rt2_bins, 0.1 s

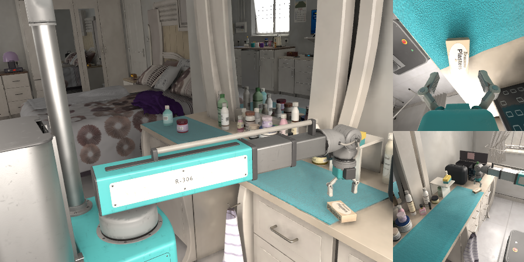R 723 -102 79, 0 0 -100, 92 -38 0, 70. Camera -170 -754 625, 47 83 -29, 86 -51 -6

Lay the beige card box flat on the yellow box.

0 128 128 120 128 128 128 0
